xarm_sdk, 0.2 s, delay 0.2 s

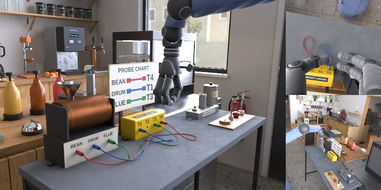R 761 -137 181, 1 1 -100, -27 96 0, 20, tips 0 -22 158, 15 21 160, -15 21 160. Base. Camera 87 552 397, 76 -63 -19, -64 -77 1
arm.set_servo_cartesian([761.3, -136.6, 181.1, 179.8, 0.8, -164.1])
arm.set_gripper_position(114)
arm.move_thumb(0.0, -22.2, 158.4)
arm.move_index(15.2, 20.8, 159.7)
arm.move_middle(-15.2, 20.6, 159.9)
base.move(0.0, 0.0, 0.0)

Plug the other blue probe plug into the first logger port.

arm.set_servo_cartesian([762.5, -137.8, 179.7, 179.7, 0.5, -164.1])
arm.move_thumb(0.0, -22.1, 158.4)
arm.move_index(15.2, 21.3, 160.1)
arm.move_middle(-15.2, 20.9, 160.2)
base.move(-0.1, 0.0, 0.0)
